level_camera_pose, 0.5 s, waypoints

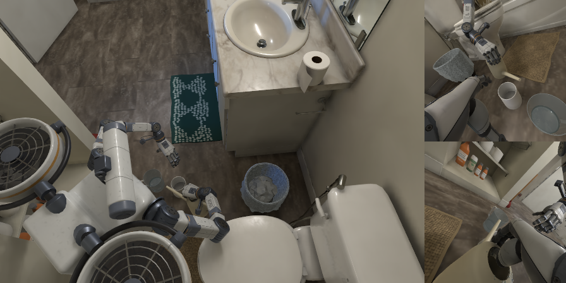R -183 1426 440, -17 98 8, -91 -19 37, 0, tips 17 41 121, 21 52 125, 3 52 124, -12 49 120, -27 51 109. L -320 1363 656, -14 98 -16, -74 0 67, 96, tips 14 27 114, 21 -121 114, 4 -122 115, -13 -122 112, -28 -118 91. Camera 1645, -2 87 49, 100 3 0
R454856360483598508409481537000t500500500i500500500m500500500r500500500l500500500 L420841414486598484426500567096t500500500i500500500m500500500r500500500l500500500

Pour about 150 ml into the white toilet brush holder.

R466851363494600503409494541000t503527486i498477487m502492495r500498499 L420841414486598485426500567096t501500500
